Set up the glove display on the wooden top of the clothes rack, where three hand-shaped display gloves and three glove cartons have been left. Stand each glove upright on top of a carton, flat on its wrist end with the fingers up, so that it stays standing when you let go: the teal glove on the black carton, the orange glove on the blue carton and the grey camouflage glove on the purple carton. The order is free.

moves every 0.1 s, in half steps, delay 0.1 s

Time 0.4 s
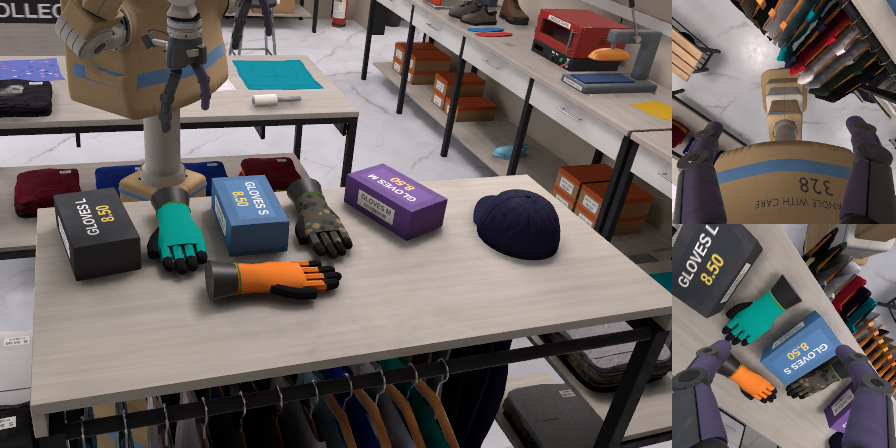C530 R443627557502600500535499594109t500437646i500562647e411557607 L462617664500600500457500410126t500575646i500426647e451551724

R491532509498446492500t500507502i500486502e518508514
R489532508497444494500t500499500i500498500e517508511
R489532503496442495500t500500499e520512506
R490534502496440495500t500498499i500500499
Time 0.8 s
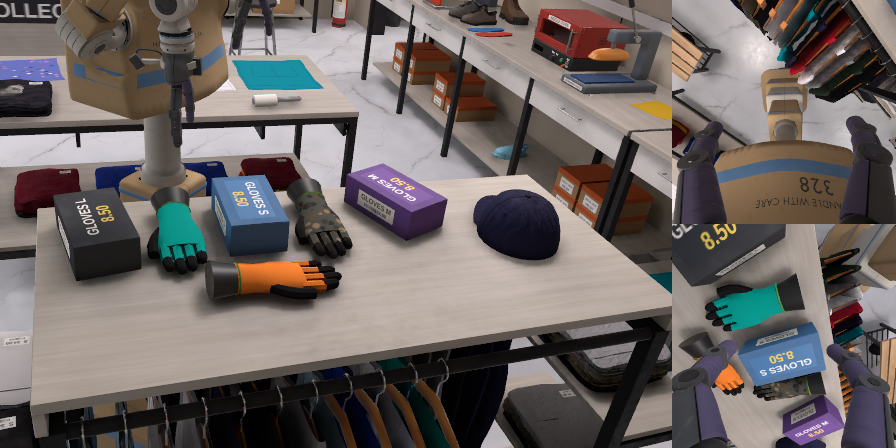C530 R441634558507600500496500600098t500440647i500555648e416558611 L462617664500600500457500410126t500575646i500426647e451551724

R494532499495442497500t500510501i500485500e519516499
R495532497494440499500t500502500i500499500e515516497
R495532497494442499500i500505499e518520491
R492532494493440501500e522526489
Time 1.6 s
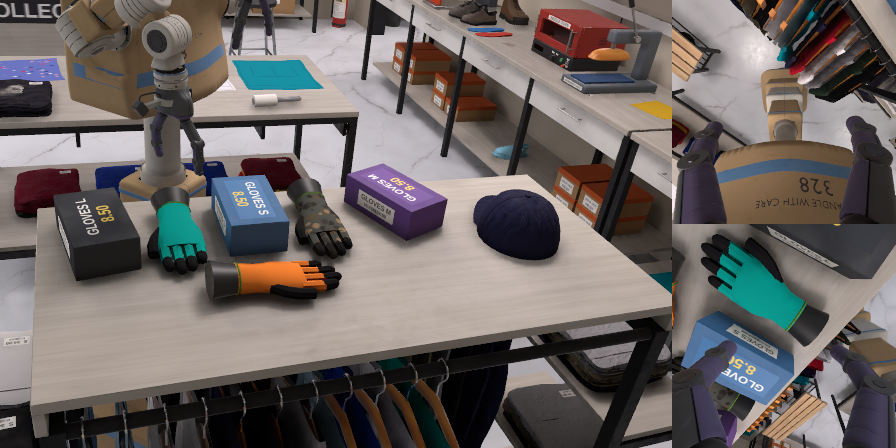C530 R439649554506600500420505560100t500441646i500558646e424567608 L462617664500600500457500410126t500575646i500426647e451551724

R498532483494442506500e508522477
R498530483496442507500
R498532483498442508500
R499532481497444510500
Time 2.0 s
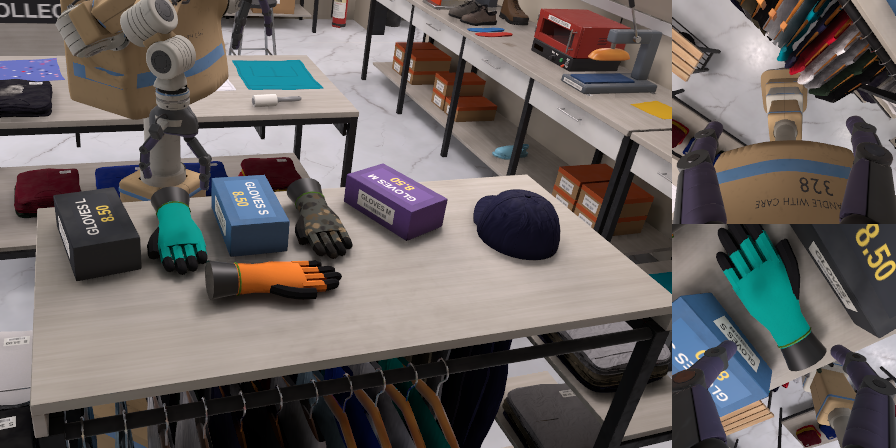C530 R439658549500600500401500514100t500441646i500558646e427575602 L462617664500600500457500410126t500575646i500426647e451551724

R499532481497444510500
R499530484500444509500
R498524490500454509500
R497518496499468506500
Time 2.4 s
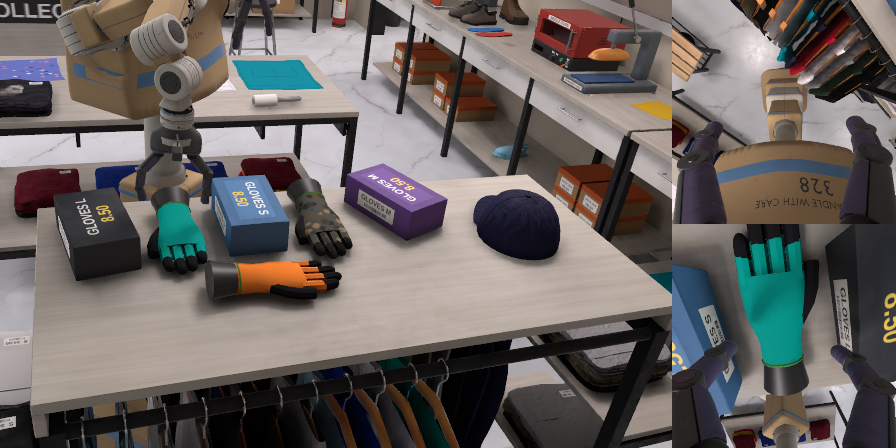C530 R439665544494600498403494478100t500441646i500558646e430581599 L462617664500600500457500410126t500575646i500426647e451551724

R499508502498482504500
R498500504
hold
R497498505500500500500
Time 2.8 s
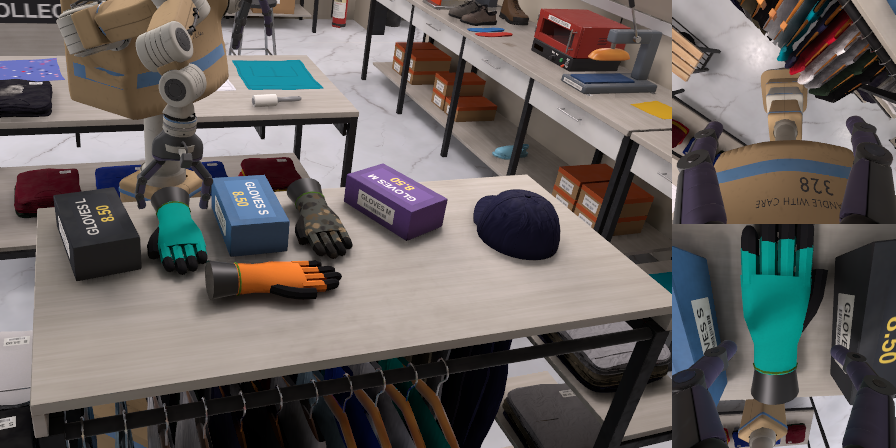C530 R438667544492600497406491467100t500441646i500558646e431584599 L462617664500600500457500410126t500575646i500426647e451551724

hold
R498496504
R498500504
R499520506
R499538506
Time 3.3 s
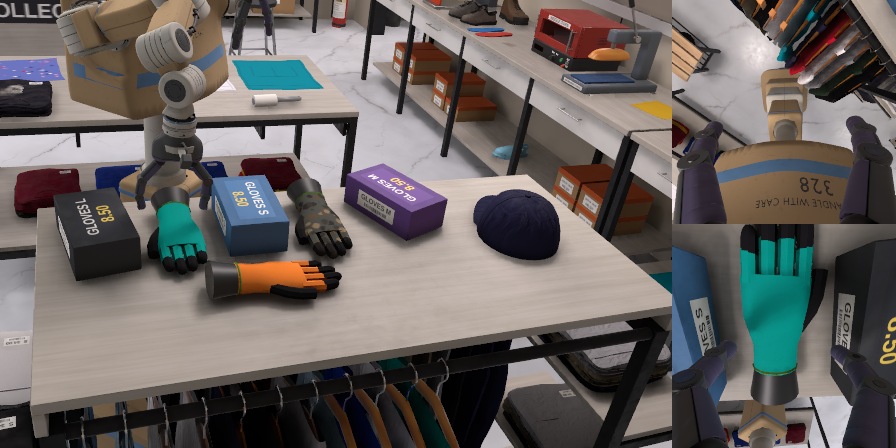C530 R438668544492600497406491467100t500441646i500558646e431585599 L462617664500600500457500410126t500575646i500426647e451551724

R498544504
R496544503
R495534504
R495522504
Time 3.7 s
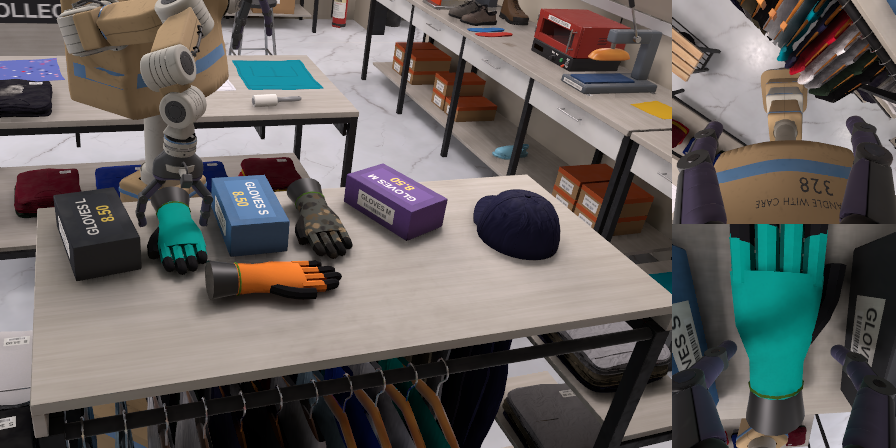C530 R438678544492600497406491467100t500441646i500558646e434591598 L462617664500600500457500410126t500575646i500426647e451551724

R497510505
hold
hold
hold
hold
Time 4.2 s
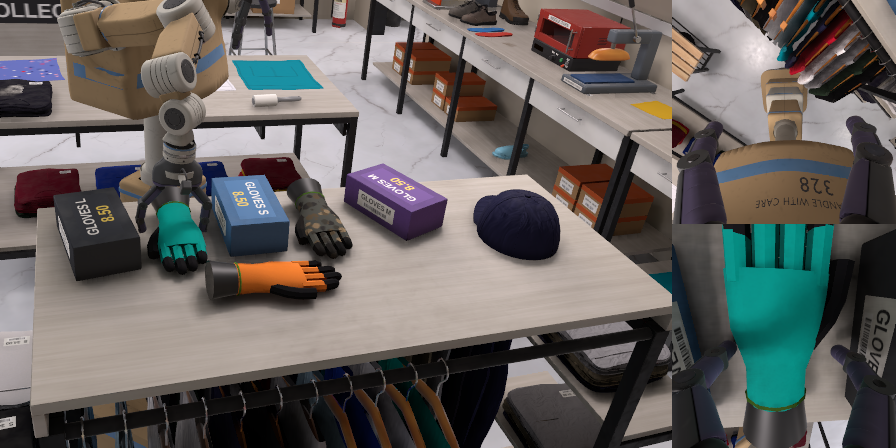C530 R438680544492600497406491467100t500441646i500558646e434593598 L462617664500600500457500410126t500575646i500426647e451551724

hold
R497494505
R496492507
hold
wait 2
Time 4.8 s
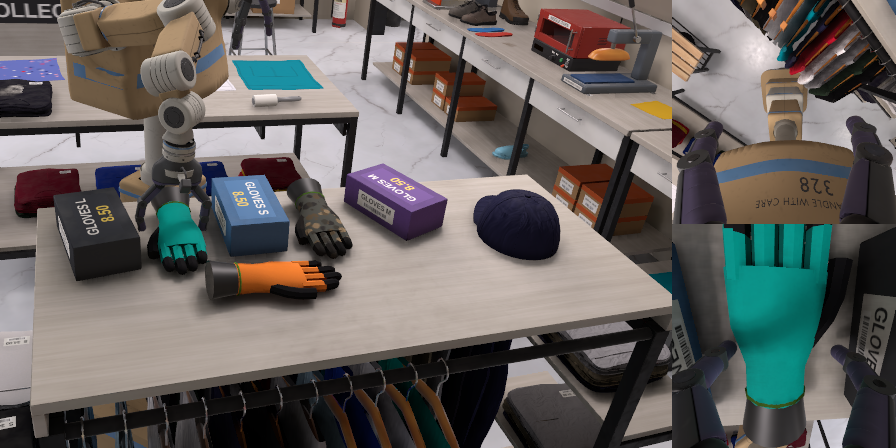C530 R438680544492600497406491467100t500441646i500558646e434592598 L462617664500600500457500410126t500575646i500426647e451551724

Rt500505500i500494500
hold
hold
Rt500498500i500494500
Ri500494500
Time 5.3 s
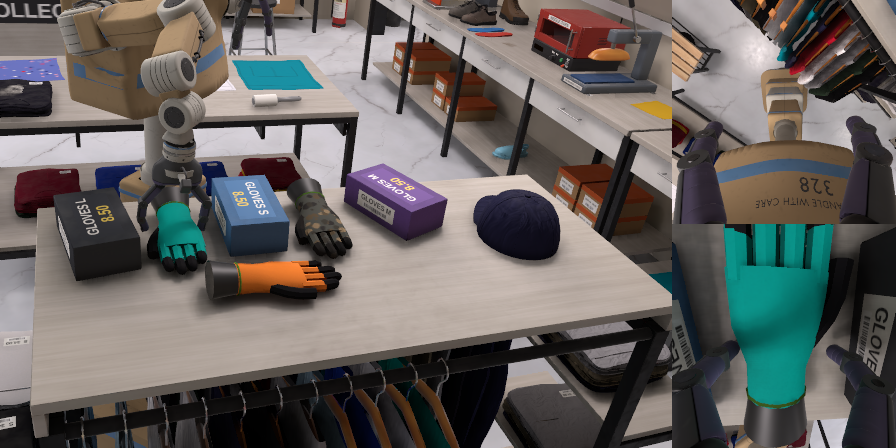C530 R438680544492600497406491467092t500445646i500553646e434592598 L462617664500600500457500410126t500575646i500426647e451551724

Ri500494500
Ri500494500
Ri500494500
Rt500504500i500498500
Rt500511500i500489500
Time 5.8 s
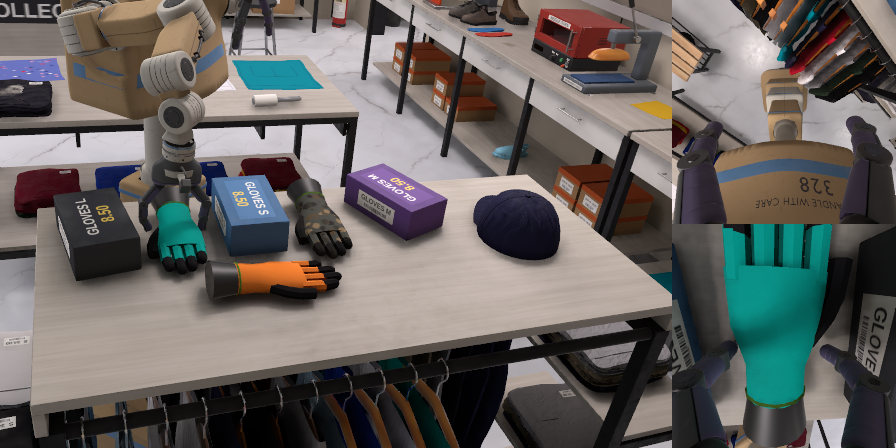C530 R438680544492600497406491467087t500442646i500546646e434592598 L462617664500600500457500410126t500575646i500426647e451551724

Rt500519500i500476497
Rt500526499i500464493
hold
Rt500527498i500463492
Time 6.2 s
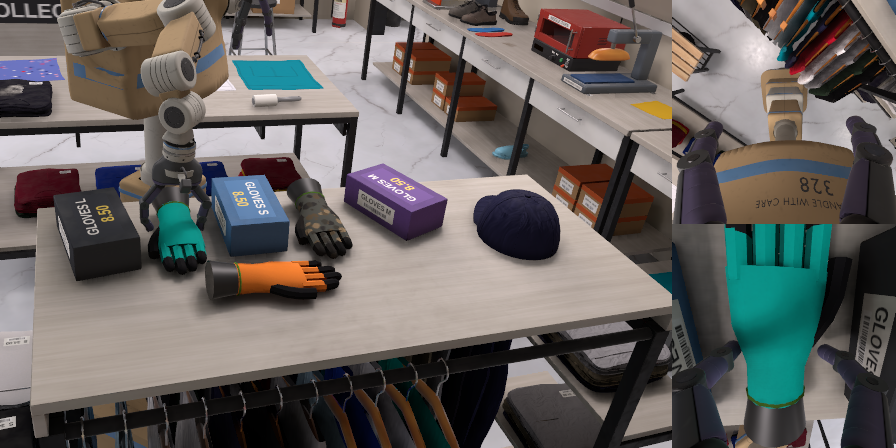C530 R438680544492600497406491467079t500447646i500543646e434592598 L462617664500600500457500410126t500575646i500426647e451551724

hold
hold
hold
hold
hold
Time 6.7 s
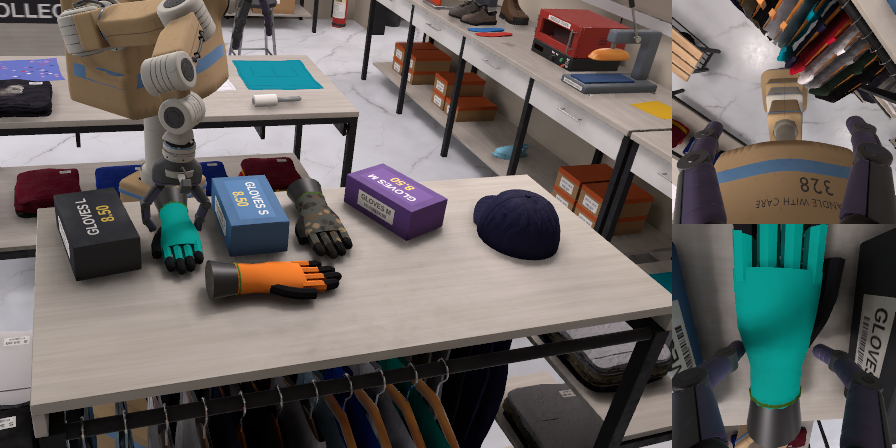C530 R438680544492600497406491467070t500452646i500538646e434592598 L462617664500600500457500410126t500575646i500426647e451551724

hold
hold
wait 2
R498480504t500527495i500468490
R498460504497504501500
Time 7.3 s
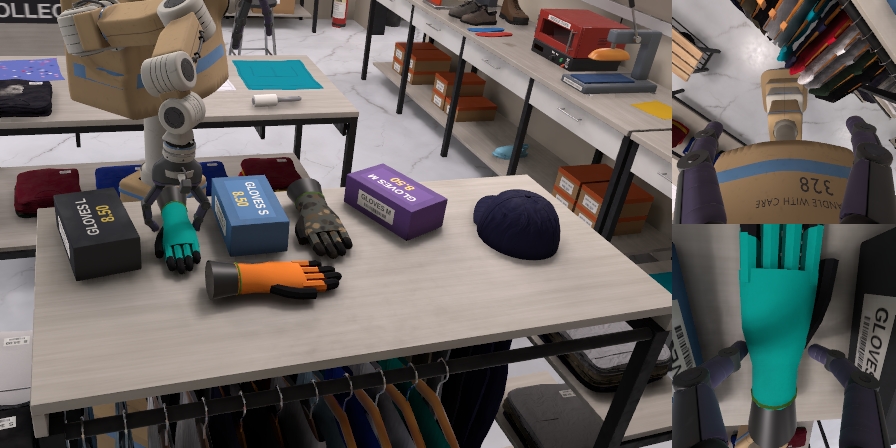C530 R438680544492600497406491467062t500455646i500533646e435592598 L462617664500600500457500410126t500575646i500426647e451551724

R495436502493516510500
R491418500488528518500i500468490
R488412496484536526500e483460502
R483418493481542531500
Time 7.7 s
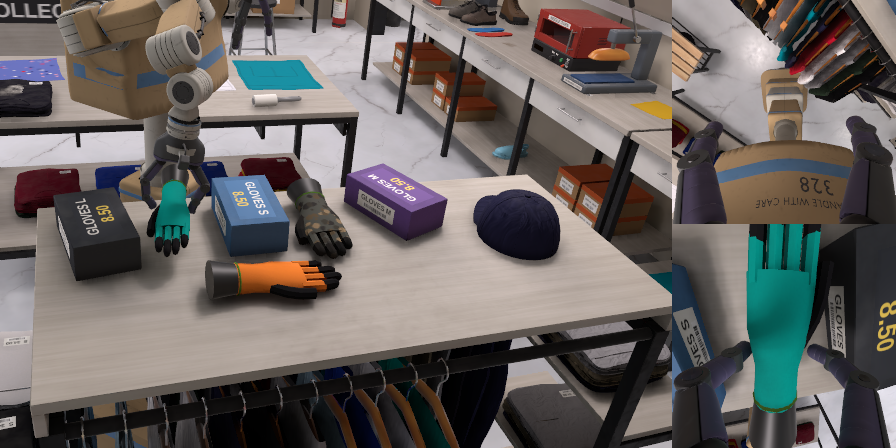C530 R437666544482598493404481481057t500459646i500532646e434586601 L462617664500600500457500410126t500575646i500426647e451551724

R478428491479542536500
R474438489478540538500
R475442487476538537500
R473448488474536541500
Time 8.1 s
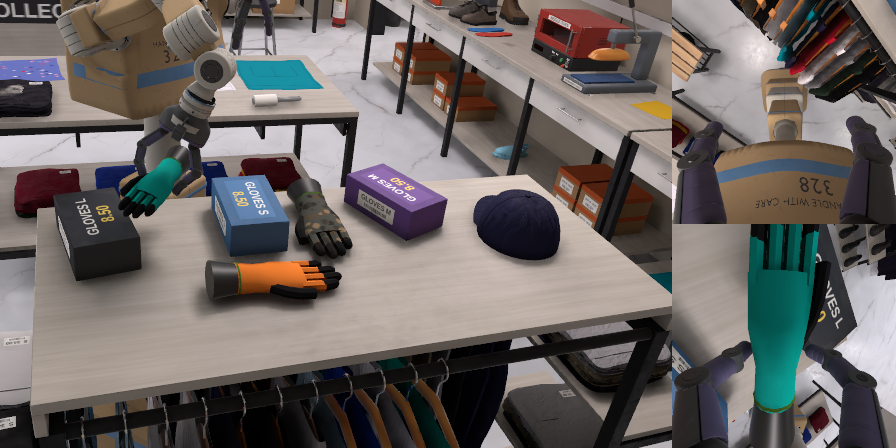C530 R432651540454588488412456515054t500459646i500530646e430581599 L462617664500600500457500410126t500575646i500426647e451551724

R472454489473534542500
R469458490473530542500
R466462491469526545500
R464466490467522546500e526556502
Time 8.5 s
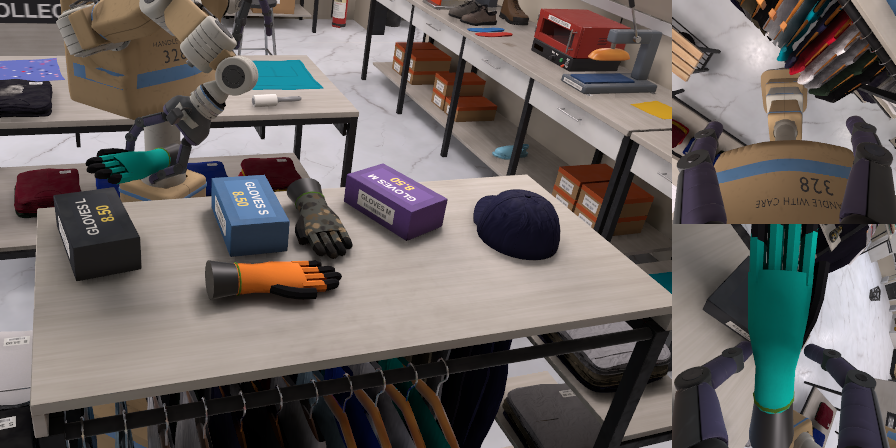C530 R425641537427567487436438545053t500460646i500529646e428585593 L462617664500600500457500410126t500575646i500426647e451551724

R466472491463518544500e528560508
R466476491461514543500e524564506
R464480490458508541500
R464484490454504539500
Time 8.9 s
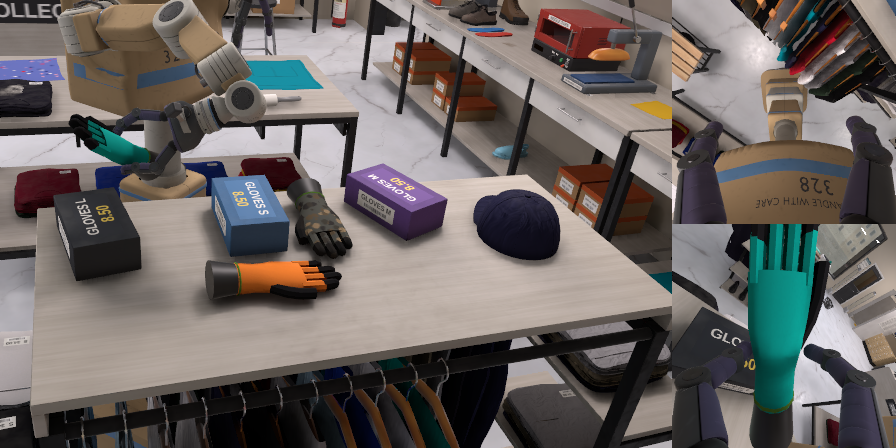C530 R418636534408537485464438569052t500460646i500529646e433596594 L462617664500600500457500410126t500575646i500426647e451551724

R465488493452500536500
R466492496450494530500
R469498499448490522500
R472504501444488516500
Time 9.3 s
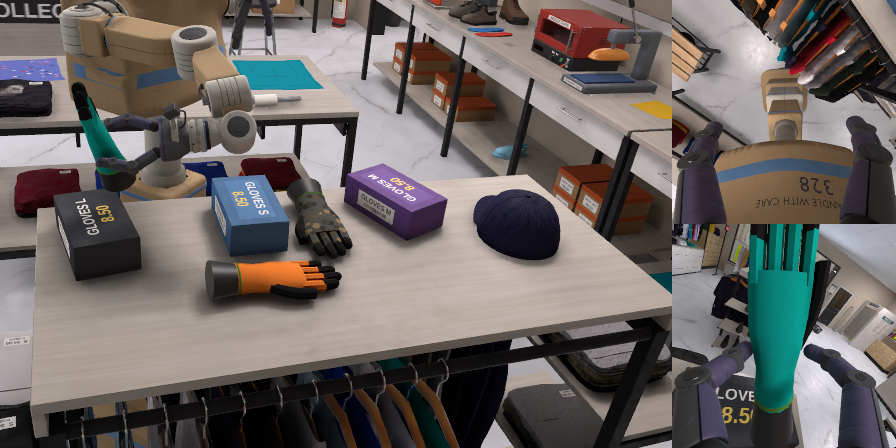C530 R411633531403506476476460588052t500460646i500529646e439610601 L462617664500600500457500410126t500575646i500426647e451551724

R477508501445486509500
R478514502451484503500
R482524504468490501500
R487528507482494500500
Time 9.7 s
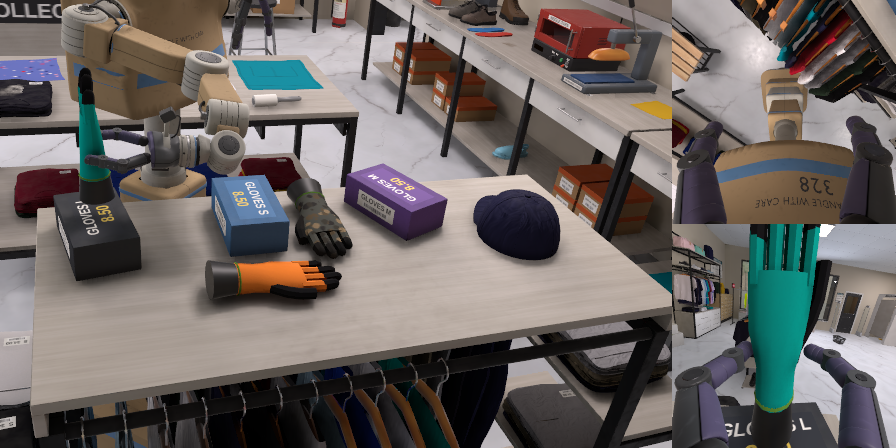C530 R406636530406491468469493595052t500460646i500529646e442625610 L462617664500600500457500410126t500575646i500426647e451551724

R493518505
hold
hold
hold
hold
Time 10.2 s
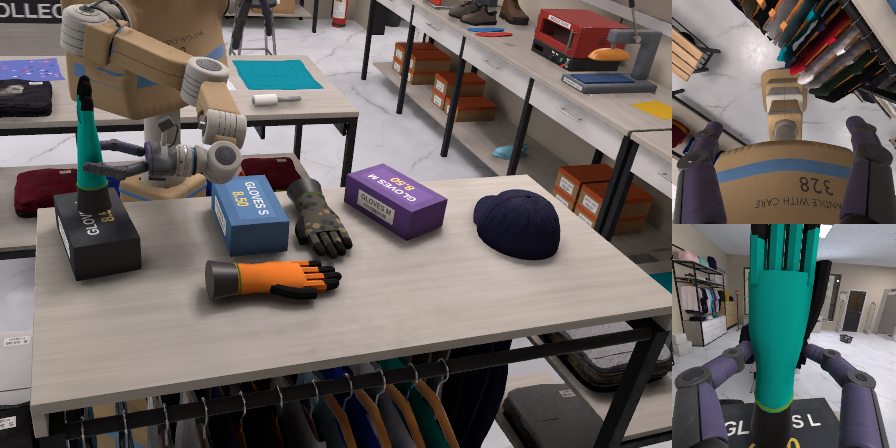C530 R405640530406489467467497594052t500460646i500529646e441629611 L462617664500600500457500410126t500575646i500426647e451551724

hold
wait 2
R501508503501500498500
R505520503502500496500
R505520503502500496500
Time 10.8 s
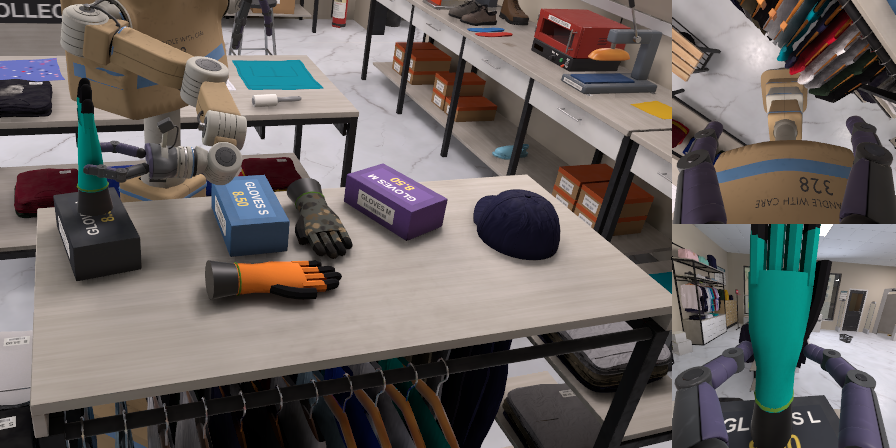C530 R406642530406490467467496594052t500460646i500529646e441629611 L462617664500600500457500410126t500575646i500426647e451551724

R501516503
R500512504501500498500
R498510504
hold
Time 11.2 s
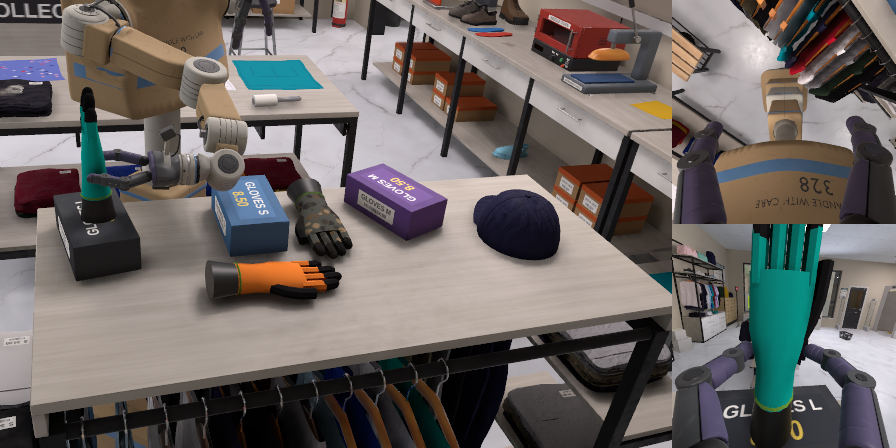C530 R407645530406492467467497595051t500461646i500529646e441629609 L462617664500600500457500410126t500575646i500426647e451551724

hold
hold
Rt500516498i500479494
Rt500505500i500493499
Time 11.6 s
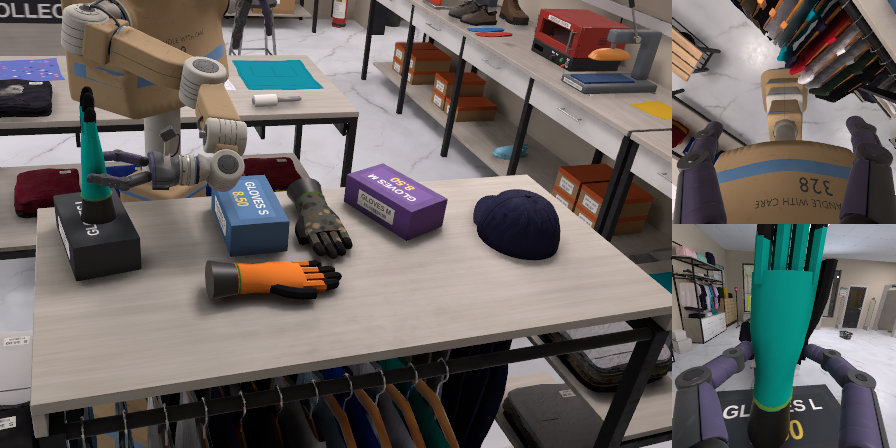C530 R407645530406491468468498595052t500461646i500529646e441629609 L462617665500600500457500410126t500575646i500426647e451551724

R499502502t500499500i500501500
Rt500497500i500502500
R499498502t500495500i500503500
R500496504t500484500i500520500
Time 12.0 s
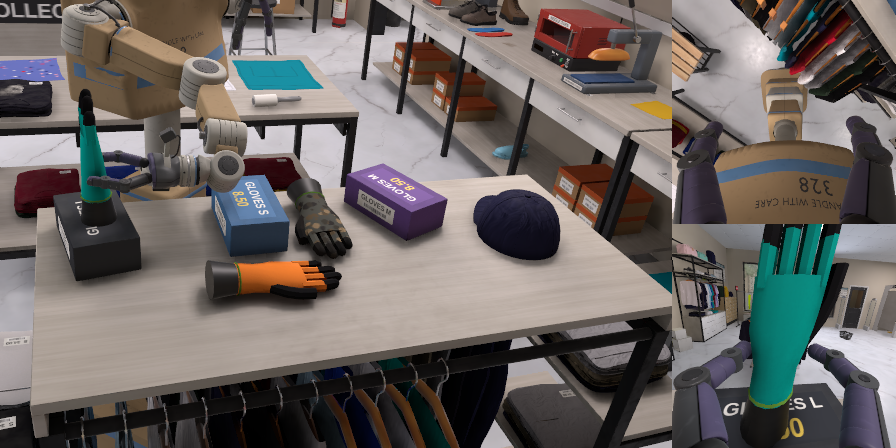C530 R407646530406492467467496594059t500457646i500533646e441629609 L462617664500600500457500410126t500575646i500426647e451551724

R501494507t500470498i500536498
R504494509t500472498i500540496
R512494511t500489500i500523498
R523496512t500500501i500504500e496488482
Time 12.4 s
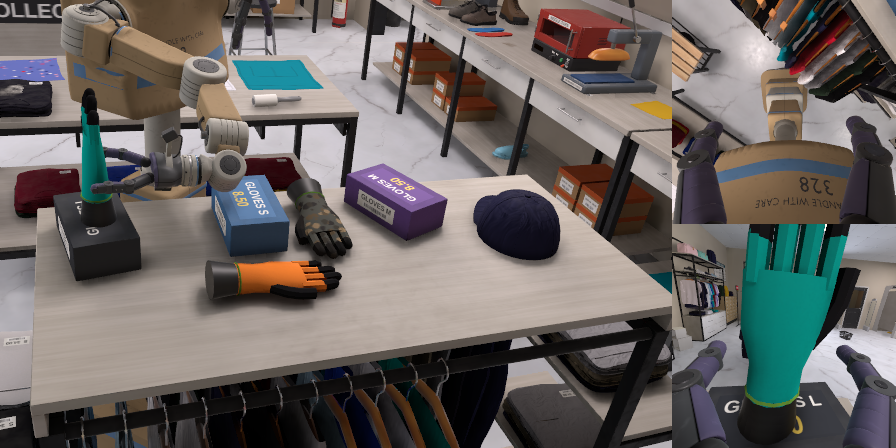C530 R408646531406492467467496594125t500428645i500570645e441629609 L462617664500600500457500410126t500575646i500426647e451551724

R536496517i500495502
R550494522t500502501
R550492524t500502500i500497501
R542494523
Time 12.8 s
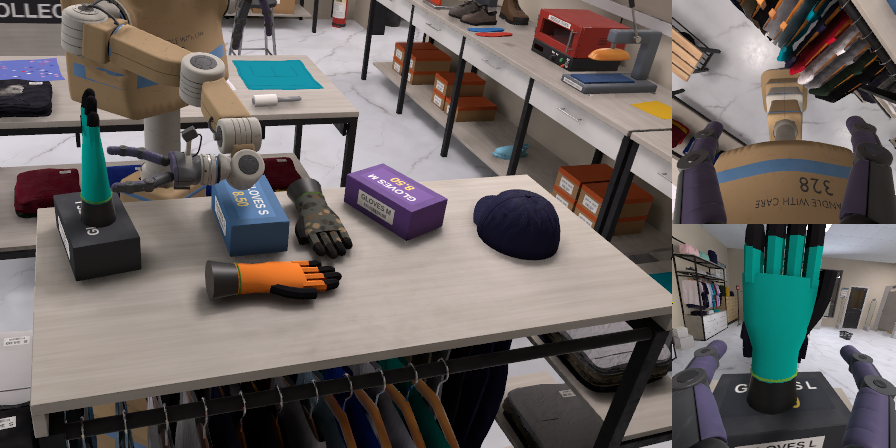C530 R417646534406492467467496594121t500431646i500568646e441626607 L462617664500600500457500410126t500575646i500426647e451551724

R524496515
hold
hold
hold
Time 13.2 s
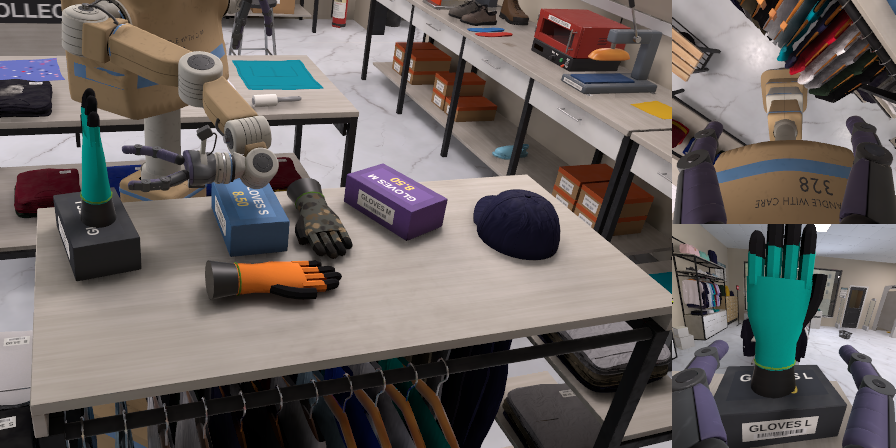C530 R422646535406492467467496594118t500432646i500567647e440625605 L462617664500600500457500410126t500575646i500426647e451551724

R506494506498498499500t500505500i500494500
R521494507498494495500t500511500i500488500
R549492497496482486500i500488500
R574488480493468478500t500508500i500490500
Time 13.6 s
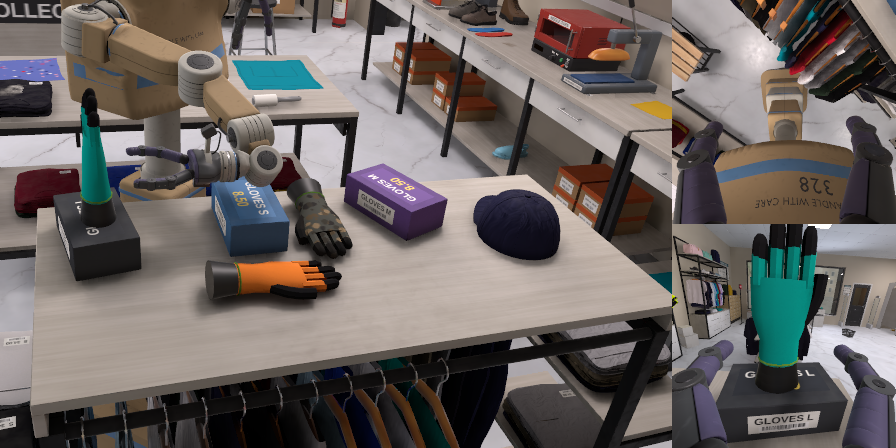C530 R426645535407495464464498593103t500440646i500559647e440625605 L462617664500600500457500410126t500575646i500426647e451551724

R583488458493454478500t500505500i500495500
R584488440495446484500t500496500i500496500
R583488429497442494500t500504501i500484500e491506482
R574490424497440505500t500502500i500499500e489514483
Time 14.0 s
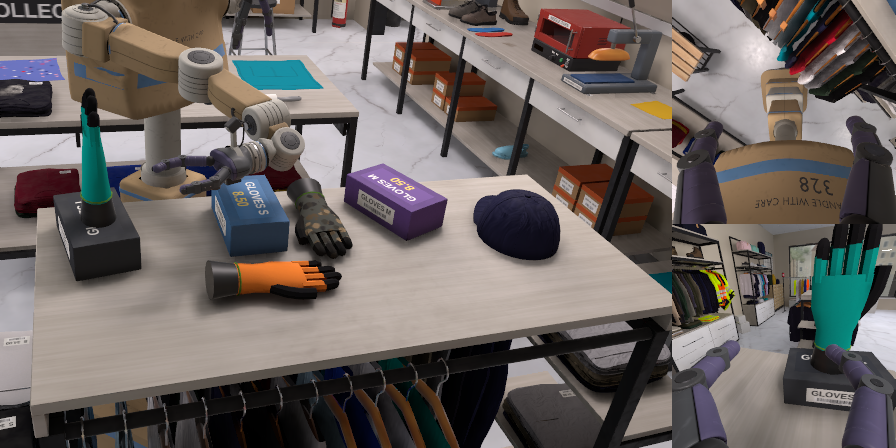C530 R445644523424504435435508576092t500443646i500552647e440623604 L462617664500600500457500410126t500575646i500426647e451551724

R567496425501440516500t500504500i500498500
R562496426503442524500i500507500
R554496436504448531500
R547500441503452538500i500504500
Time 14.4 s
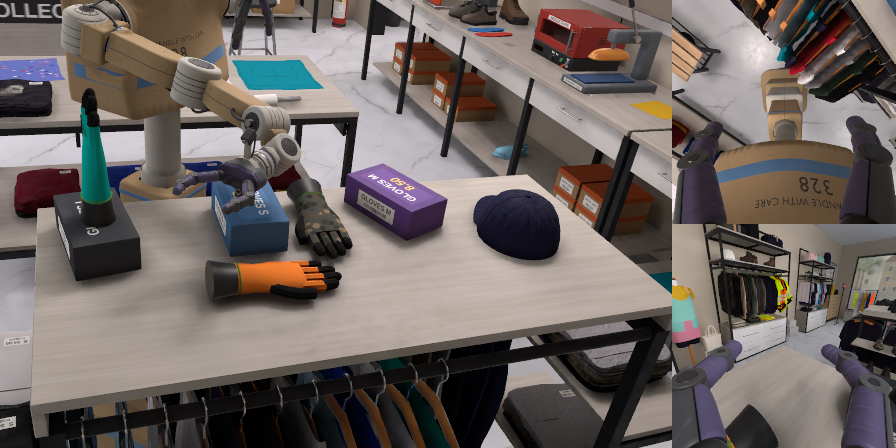C530 R460643506457497410410497544086t500447646i500549647e438626601 L462617664500600500457500410126t500575646i500426647e451551724

R537502447503456542500
R532502453505458546500
R528500460509462548500
R526500468510464550500
